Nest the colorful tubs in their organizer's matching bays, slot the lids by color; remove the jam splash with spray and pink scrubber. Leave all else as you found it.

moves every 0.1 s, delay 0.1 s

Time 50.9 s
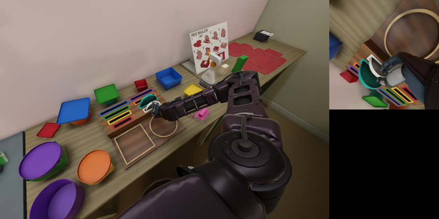C554 R486629352438513577508599489014t513525605i520553605m506553605r492534555l482533549e566569323 E464553

R492476497495510508500
R482485501492516513500l500500501
R476493503490520516500
R474498504490521518500e474510510
R474500504490521519500
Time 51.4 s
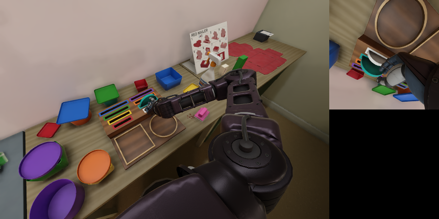C554 R481621352455513588487597479014t513525605i520552605m506553605r492534555l482533550e564568324 E464553

R474499504489521519500
R475499504489521519500
R475499505489520519500
R475499505490520519500
R475499505490520519500
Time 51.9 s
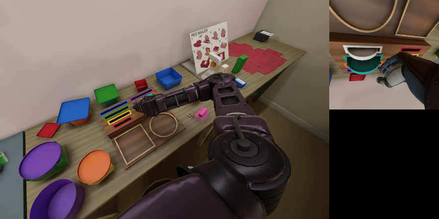C554 R470621355483520596448582474014t513525605i520552605m506553605r492534555l482533550e551574327 E464553

R474498505489520520500
R475498505489519520500
R475497505489519520500
R475498505490519520500
R475498506490519520500
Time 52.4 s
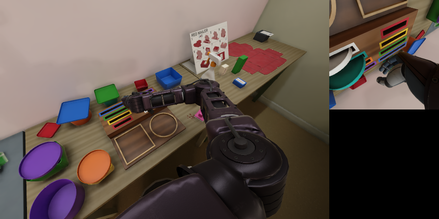C554 R458621358506536593418554484014t513525605i520552605m506553605r492534555l482533550e540581327 E464553

R476498506490519521500
R476497506490518521500
R476497505490518521500
R476497506490518521500
R477498506490518522500e480509494
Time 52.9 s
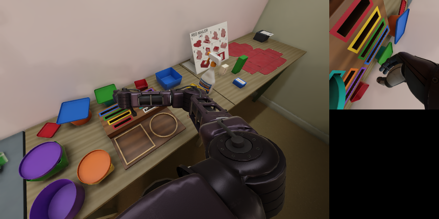C554 R447621361518557580402521507014t513525605i520552605m506553605r492534555l482533550e529588324 E464553

R477498506490517522500
R477497506490517522500
R478497506490517522500
R478498506490517522500
R478499506490517523500
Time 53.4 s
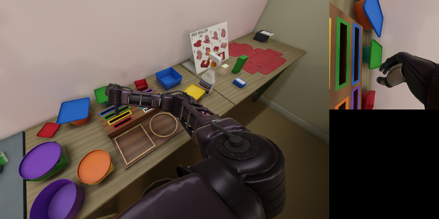C554 R436620364515576563407488536014t513525605i520552605m506553605r492534555l482533550e518593321 E464553

R478498506490516523500
R478498506490516523500
R479498506490516522500
R479498506491516523500
R480498505492515521500
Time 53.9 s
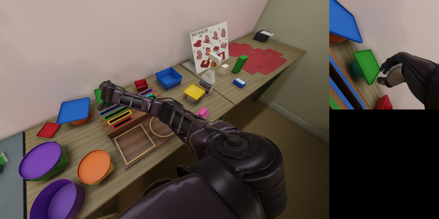C554 R424620367498589545431466564014t513525605i520552605m506553605r492534555l482533550e508597315 E464553

R483499504492512519500
R486499503494510515500
R490500502496507511500
R494499500498504507500
R498499499499502503500
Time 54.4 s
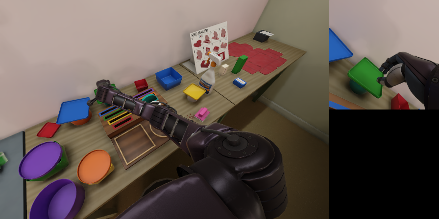C554 R417621369481591537454458579014t513525605i520552605m506553605r492534555l482533550e499598310 E464553

hold
hold
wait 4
R500498498
hold
hold
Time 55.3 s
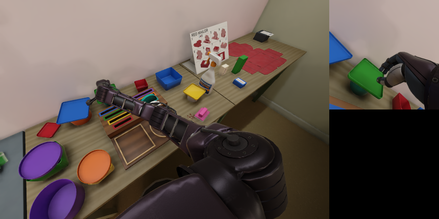C554 R416620369480591537456458579014t513525605i520552605m506553605r492534555l482533550e499598309 E464553

hold
R500511499t500497500i500504500m500504500
R500523498e501504496
R499532498
R499533499
R500530499t500499500
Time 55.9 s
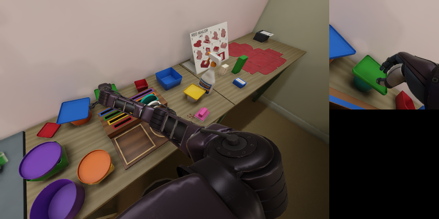C554 R416628369480591537456458579021t513523605i520556605m506556605r492534555l482533550e499599308 E464553

R501524498
R500513498
hold
hold
hold
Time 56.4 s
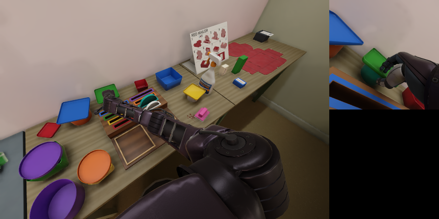C554 R416638369480591537456458579022t513522605i520556605m506557605r492534555l482533550e497601305 E464553

R500499499
Rt500505500i500495500m500495500
hold
Rt500505500i500494500m500495500
Rt500505500i500494500m500495500
Rt500505500i500494500m500495500
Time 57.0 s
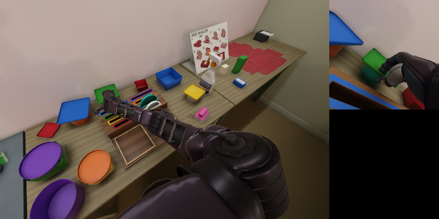C554 R416638369480591537456458579011t513527605i520551606m506551605r492534555l482533550e497601305 E464553

Rt500505500i500494500m500495500
Rt500505500i500494500m500494500
Rt500505500m500494500
Rt500504498i499497498m499498498
Rt501511495i498495497m499497497r500500498l501500498
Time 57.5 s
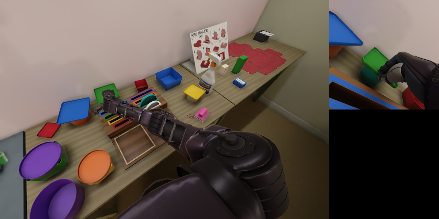C554 R416638369480591537456458579001t513531606i521544606m506545606r492534555l482533550e497601305 E464553

Rt502516493i498493497m499496497
Ri498493497m500495497r500500497
Ri498492497m500494497l500500498
Rr500500498
Rr500500498l500500498
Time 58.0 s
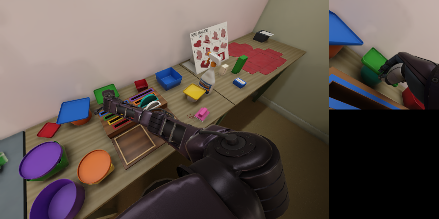C554 R416638369480591537456458579000t513533604i520544605m506545605r492534552l482533548e497601305 E464553

Rr500500498l501500498
hold
Rr500500498l500500498
hold
hold
Rr499501498l500501499
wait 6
R499500500
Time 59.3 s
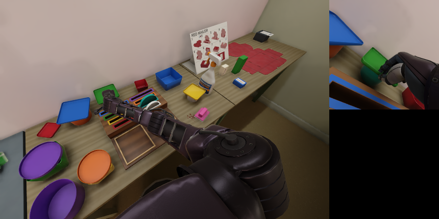C554 R416638369480591537456458579000t513533604i521544605m506545605r491535547l482534544e497601305 E464553

hold
hold
R500500499
hold
R501494499
R502483499
